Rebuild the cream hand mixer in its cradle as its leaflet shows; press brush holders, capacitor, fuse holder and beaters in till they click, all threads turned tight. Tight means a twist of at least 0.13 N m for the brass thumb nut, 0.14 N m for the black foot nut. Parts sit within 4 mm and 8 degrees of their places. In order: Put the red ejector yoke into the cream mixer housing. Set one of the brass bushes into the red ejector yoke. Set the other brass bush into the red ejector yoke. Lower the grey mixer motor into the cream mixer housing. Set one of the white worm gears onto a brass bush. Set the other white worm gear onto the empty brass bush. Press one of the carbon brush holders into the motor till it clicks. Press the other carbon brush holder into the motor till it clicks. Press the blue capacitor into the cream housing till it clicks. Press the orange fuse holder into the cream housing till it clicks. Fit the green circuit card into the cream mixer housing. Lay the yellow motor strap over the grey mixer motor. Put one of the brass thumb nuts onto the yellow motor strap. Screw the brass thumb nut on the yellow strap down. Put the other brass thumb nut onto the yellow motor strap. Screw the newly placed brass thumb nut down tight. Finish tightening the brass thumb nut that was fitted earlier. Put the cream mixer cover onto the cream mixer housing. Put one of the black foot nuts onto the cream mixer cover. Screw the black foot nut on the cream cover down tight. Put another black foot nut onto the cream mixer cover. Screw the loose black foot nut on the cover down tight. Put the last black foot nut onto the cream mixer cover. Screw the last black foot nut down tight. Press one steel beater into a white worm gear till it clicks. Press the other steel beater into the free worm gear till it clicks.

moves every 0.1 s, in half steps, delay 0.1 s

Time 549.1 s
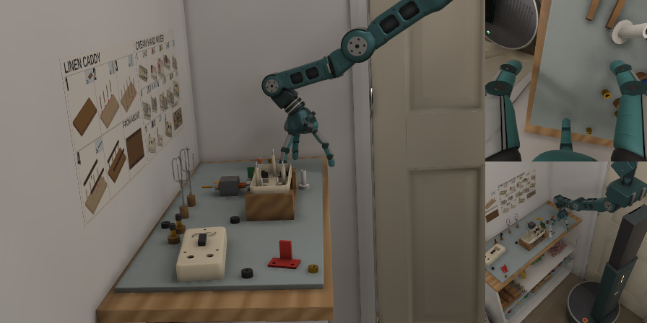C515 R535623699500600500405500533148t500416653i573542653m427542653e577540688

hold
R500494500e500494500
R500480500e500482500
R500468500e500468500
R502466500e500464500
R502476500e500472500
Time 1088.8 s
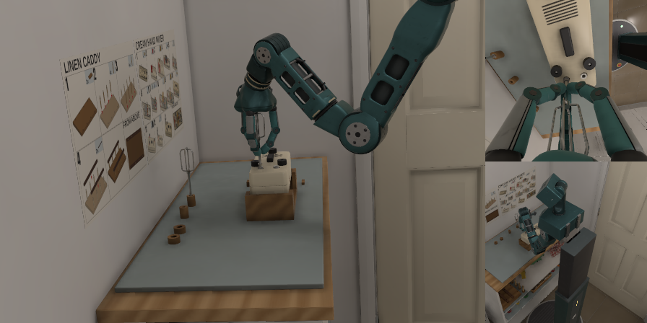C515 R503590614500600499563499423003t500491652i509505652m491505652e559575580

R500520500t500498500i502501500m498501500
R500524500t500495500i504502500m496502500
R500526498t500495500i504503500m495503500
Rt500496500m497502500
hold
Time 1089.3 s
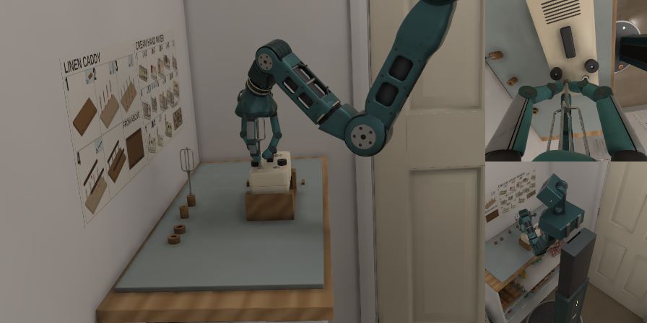C515 R503592614499600501564501423013t500485652i513507652m487508652e561577578

Rt500499500
hold
Rt500497500i502501500m498501500
R500506500t500491500i507504500m493504500
R500494500t500486500i512507500m488507500
R500482500t500484500i514508500m485508500
R500470500
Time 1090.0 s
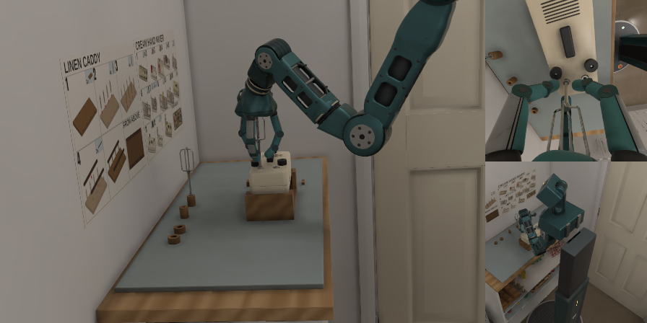C515 R503592613500600500564500423029t500476652i519511652m481511652e560576579

R500460500
R502456500
R500460500
R498462500
R498454500504500502500
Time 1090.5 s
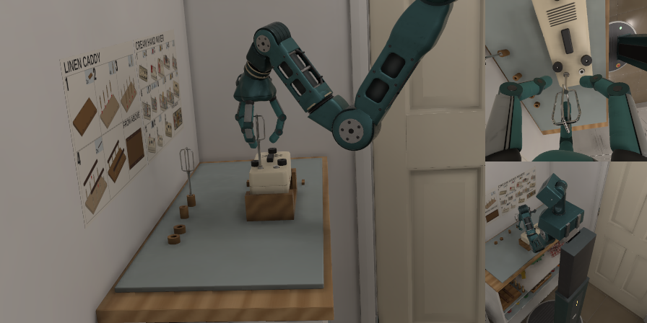C515 R503582613499600500564500423052t500465652i530517652m470517652e555573581

R498442502509498507500
R491432505513498511500
R483432510511498513500
R470446517507500509500
R459470524
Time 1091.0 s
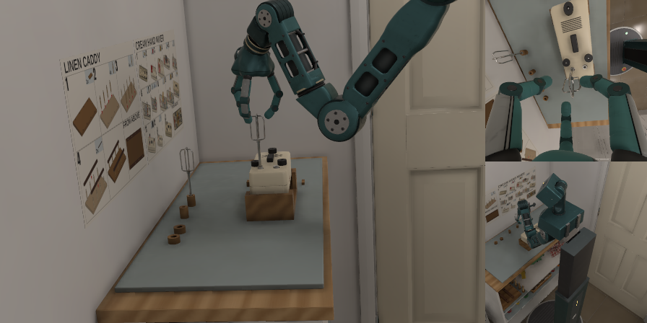C515 R501566615492599508564511424053t500465652i530517652m470517652e548568583

R440502534496502496500
R425528542493502493500
R418544547493502493500
R418550549492504495500
R418552549494504499500
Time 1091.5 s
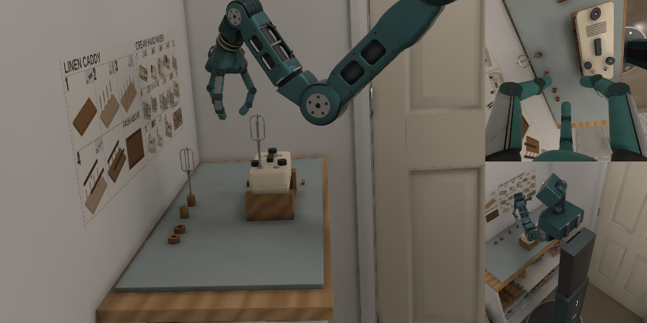C515 R484568624496600505564507423053t500465652i530517652m470517652e539559588

R418552547496504504500
R418552547499504506500
R421552546501504506500
R440550534501502506500
R463542522
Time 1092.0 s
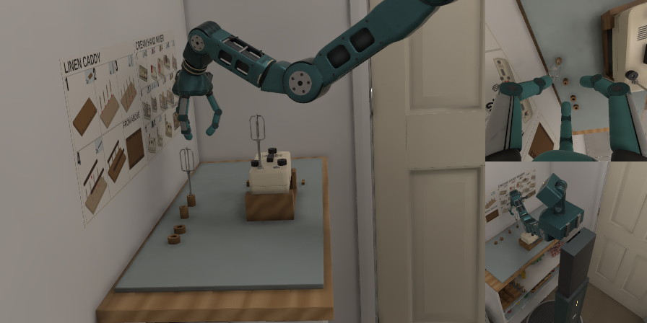C515 R462581637496600501561503421053t500465652i530517652m470517652e531547594

R483526510
hold
R500502500500500502500
hold
hold
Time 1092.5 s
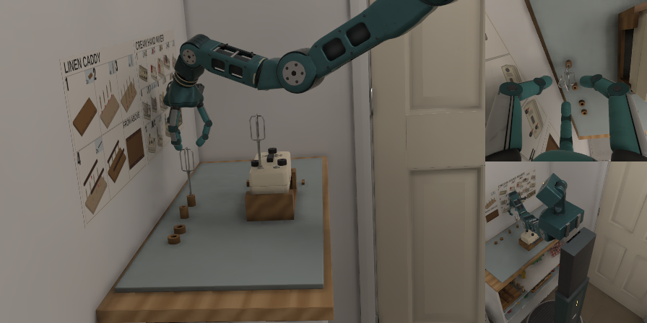C515 R457587639494600501560504420053t500465652i530517652m470517652e529543596

R500548500t500502500i498499500m502499500
R498594500500498500500t500508500i493496500m507496500
R500614498t500512500i490494500m510494500
R498602500t500512500i490494500m510494500
R500568500t500512500i490494500m511494500
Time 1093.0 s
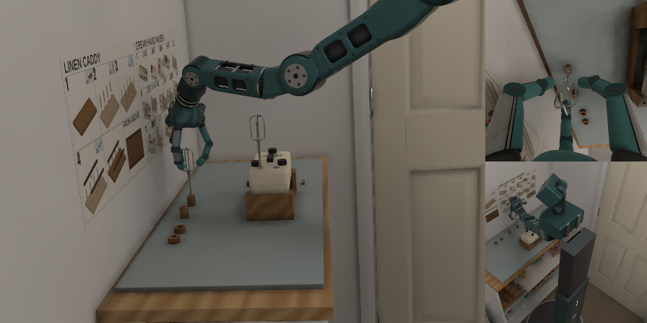C515 R457603640494600500561504421040t500472652i525514652m475515653e530544595

R500530500502500502500t500511500i490494500m511494500
Rt500503499i496498499m504498499
Rt500506497i492495496m508495496
Rt500502500i497498500m503498500
Rt500503500i497498499m503498499
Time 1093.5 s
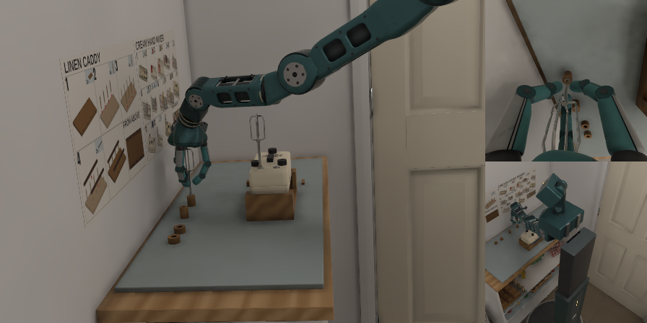C515 R457612639493600501561505421014t500485651i513508651m487508652e530544596

Rt500503499i496497498m505497498
Rt500498501i502501501m499501501
Rt500501500i498499500m502499500
Rt500504499i495497498m505497498
Rt500506497i492496496m508496496
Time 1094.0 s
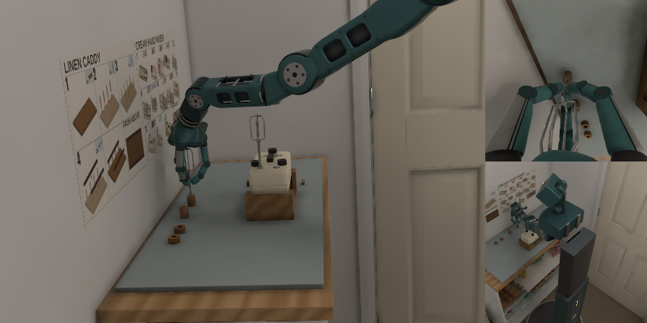C515 R457612639493600501561505421008t500487652i510506651m490506651e530544596

Rt500506497i493496496m507496496
Rt500505498
Ri494497497
hold
hold
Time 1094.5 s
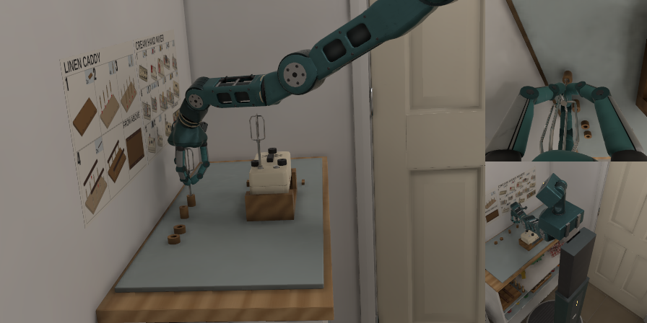C515 R457612639493600501561505421002t500490651i508504650m493504650e530544596

R500498500
R500492500
R500484500
R500470500
R500460500
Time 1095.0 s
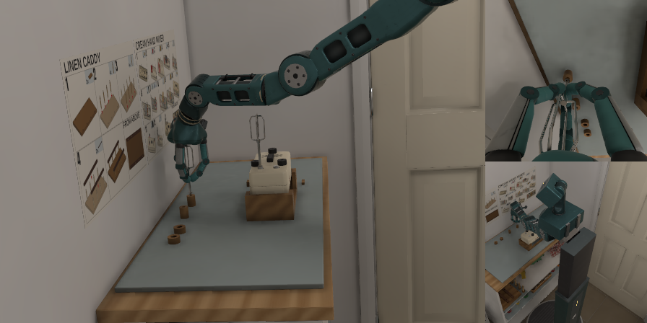C515 R457610640493600501561505421002t500490651i508504650m493504650e530544595

R504460498500502498500
R511462495
R519456488500504496500
R530446483501506494500
R543434478501508492500
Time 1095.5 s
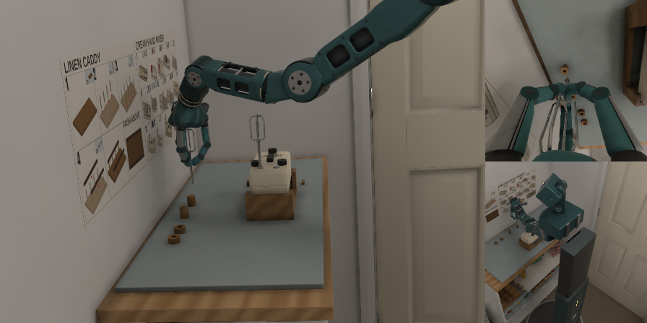C515 R460598638495600502559504419002t500490651i508504650m493504650e532548594

R553422474503508494500
R558418468504506496500
R560418466506506499500
R562418466508506501500
R562418468510506505500
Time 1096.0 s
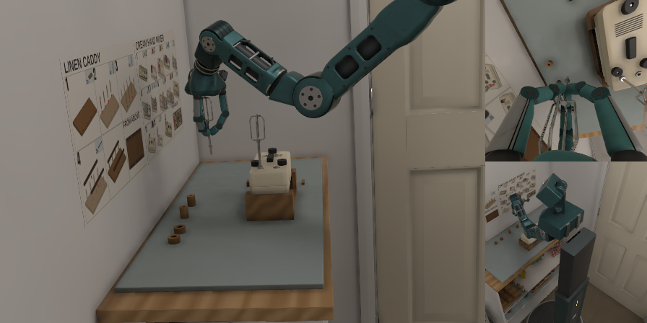C515 R475577630497600507554508416002t500490651i508504650m493504650e536556589

R562418468511506509500
R562418466513504513500
R562418466516504518500
R566422467516506522500
R574434466516506524500
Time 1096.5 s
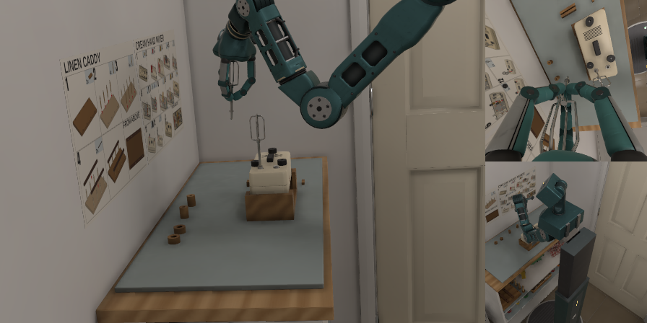C515 R491555622483597520548526416002t500490651i508504650m493504650e540561584

R580452466516504524500
R571488474511502513500
R556522480504500500500
R540542486497496492500
R525550491493494487500
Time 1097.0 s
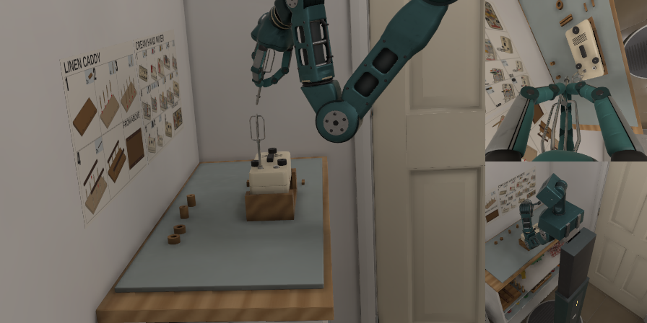C515 R509551615471591529542539418002t500490651i508504650m493504650e546568579

R519554494492494483500
R515554494492492483500
R513554493490492483500
R509554495486492484500
R504554498483492486500
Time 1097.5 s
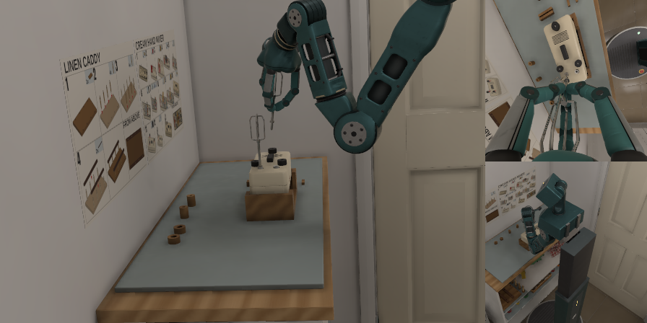C515 R514565613484597519553525419002t500490651i508504650m493504650e556574578

R502554500483492486500
R500550500485492486500
R502548500485494488500
R502540500487496493500
R500528498489496495500
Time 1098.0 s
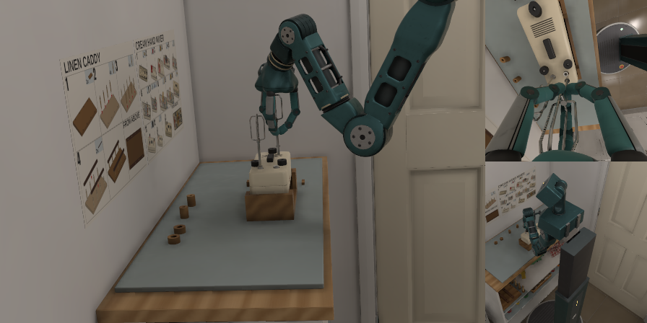C515 R514579612495600504560506420002t500490651i508504650m493504650e561577579

R500514498
hold
hold
hold
R492500499508508501500
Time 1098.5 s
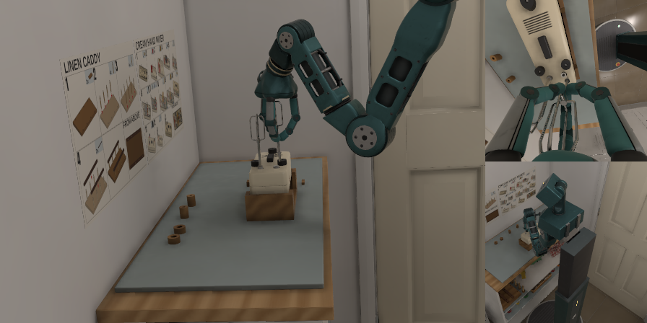C515 R515582612497600500561502421002t500490651i508504650m493504650e563577579

R484502500512516503500
R488502499510512501500
hold
R498504500
R500508500
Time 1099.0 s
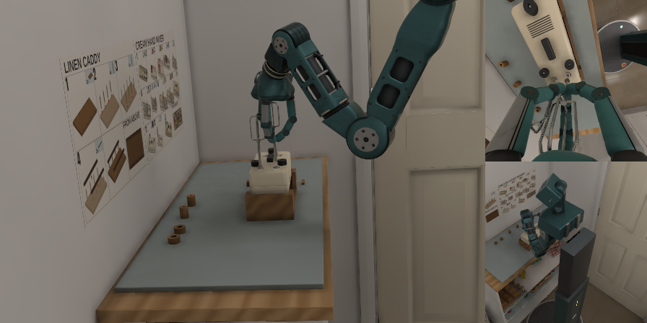C515 R512582612496600507555508417002t500490651i508504650m493504650e562578577

R500510500
R500510500
R500510500
R500512500
R500518500t500505497m505497497
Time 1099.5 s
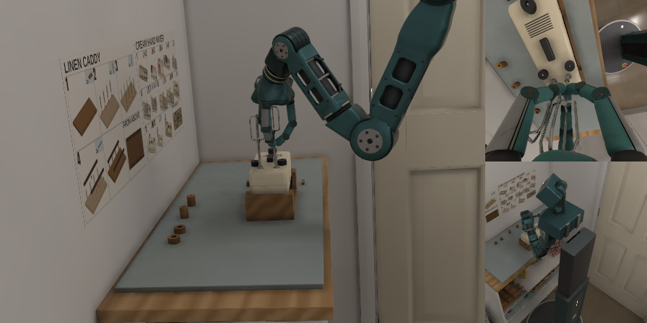C515 R512585612496600507555508417002t500490651i508504650m493504650e564578576

R500520500
R500514500
R502510498
hold
hold
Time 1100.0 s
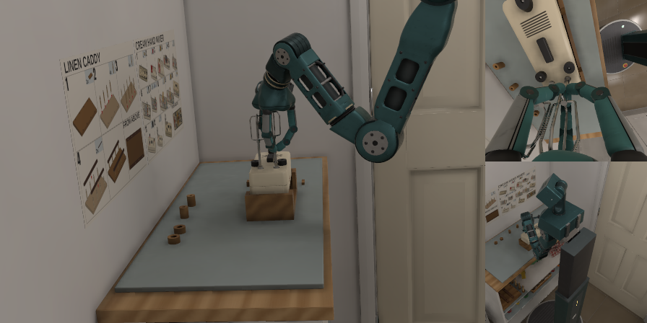C515 R512588612496600507555508417002t500490651i507504650m493504650e566579575

R498506500t500504498i496498498m503498498
R498510502498500500500t500501499i499499499m501499499
R500514502492500495500t500499500i501500500m499500500
R500516504487500493500t500499500i501501500m499501500
R498518504489500493500t500498500i502501500m499501500
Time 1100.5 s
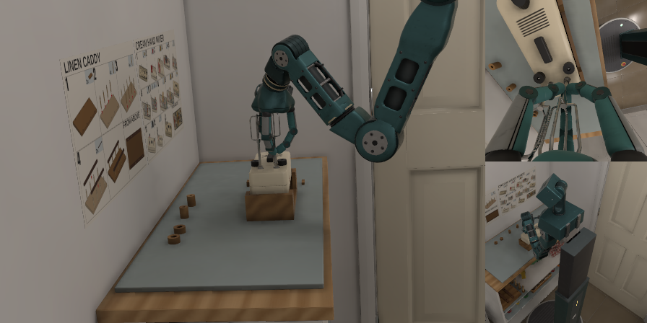C515 R512590612498600503555504417004t500489651i508505650m492505650e566579575

R498520502
R500522498
R502524496
Ri501501501m498501501
R500516500t500499501i502501501m497501501
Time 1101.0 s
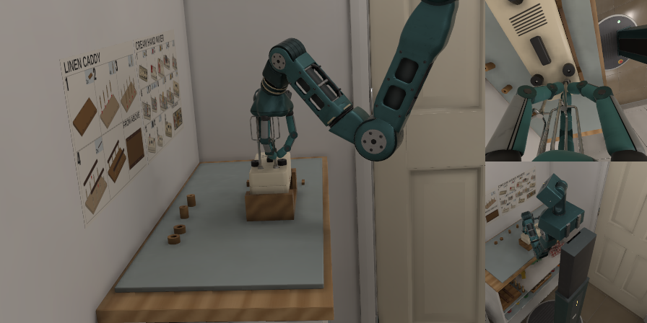C515 R512592612499600500555501417007t500487651i510506650m491505650e566579576

hold
Rt500498501i502501501m497502501
Rt500496501i505503501m495503501
R502504498t500490501i509505501m491505501
R500492498t500485501i514508501m487508501
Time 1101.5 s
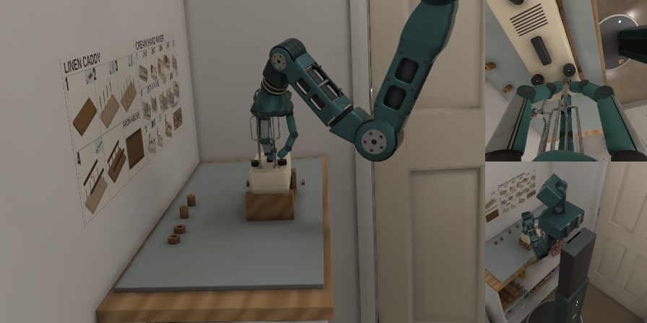C515 R512592612499600500555501417015t500484652i513508652m486508652e566579576

R498482502500500498500t500482500i516509501m484509501
R498470502t500483500i516509501m485509501
R500460500i511506500m489506500
R502458498
R502460500
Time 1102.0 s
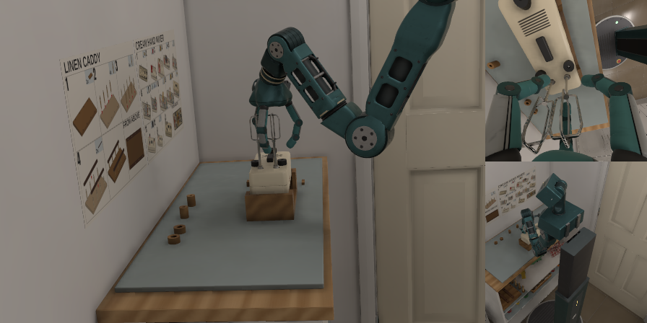C515 R512585612500600500555500417060t500461653i533519653m467519653e562577578

R500466500
R498480500
hold
hold
R502500500
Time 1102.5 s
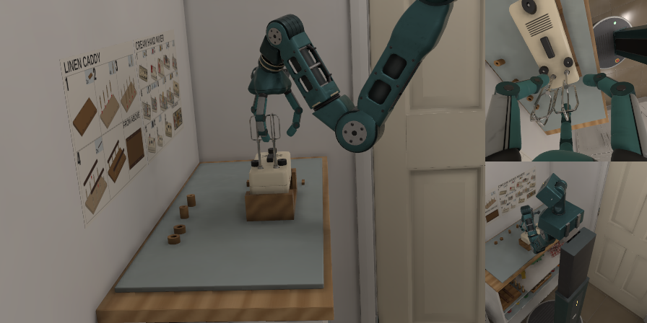C515 R512579612500600500555500417063t500460653i534520652m466520652e558575580

R502498500
R500490500e500490500
R498474500e500474500
R500458500e498460502
R500450500e496454504
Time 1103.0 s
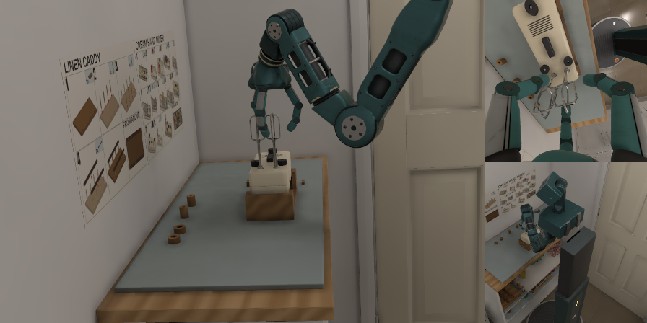C515 R512575612500600500555500417063t500460653i534520652m466520652e557572581

R500450500e496454504
R500458500e500458500
R500472500e508464497
R500488500e509480495
hold
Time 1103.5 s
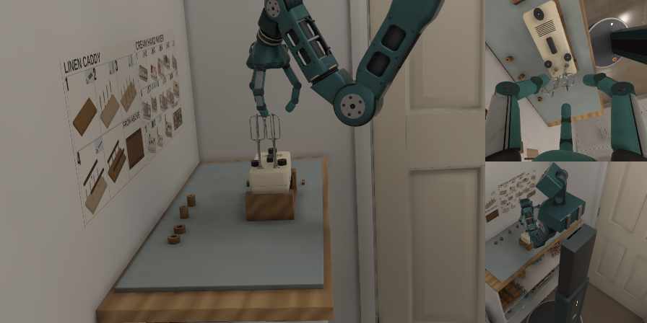C515 R512565612500600500555500417063t500460653i534520652m466520652e557560581

hold
hold
hold
R495488491505498507500
R490474481513496513500
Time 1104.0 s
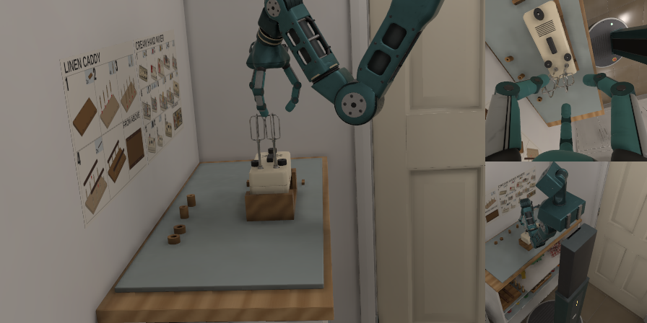C515 R512565612500600501555501417063t500460653i534520652m466520652e558560580

R484454466516496522500
R481438456517496526500
R477430451515500528500
R475436453511502525500
R476456461508504519500
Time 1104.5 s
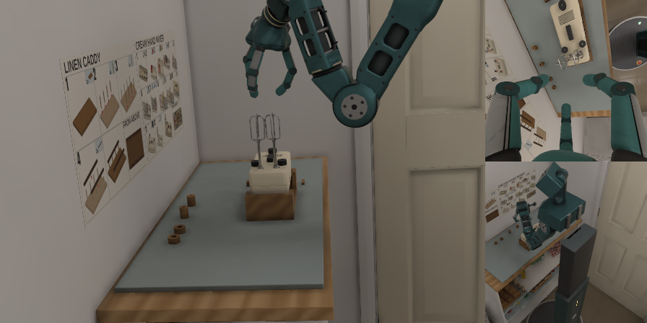C515 R506550602478596515554525420063t500460653i534520652m466520652e555560574

R483476472503504512500
R492492485
hold
R500500500
hold
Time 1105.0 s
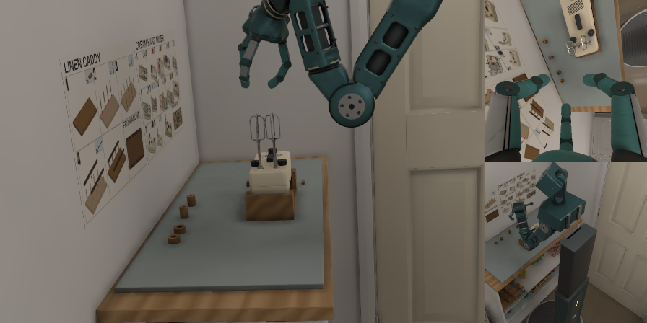C515 R503545597471594517550530419063t500460653i534520652m466520652e552558569

hold
hold
hold
hold
hold
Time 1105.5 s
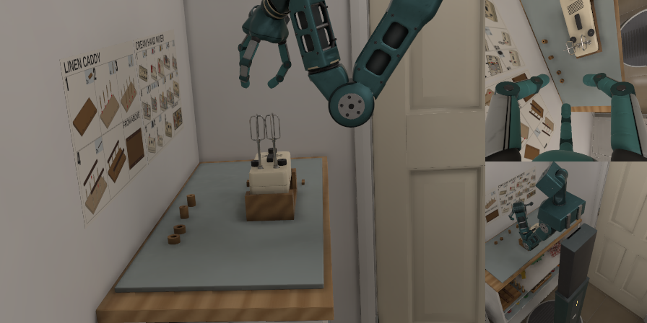C515 R503545597471594517551530419063t500460653i534520652m466520652e551558569

hold
hold
hold
hold
hold
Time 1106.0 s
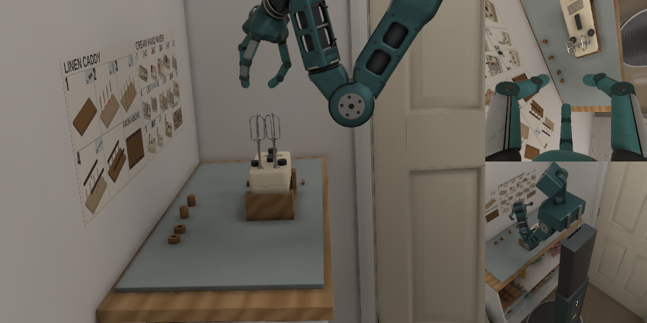C515 R503545597471594517550530419063t500460653i534520652m466520652e551558569

done
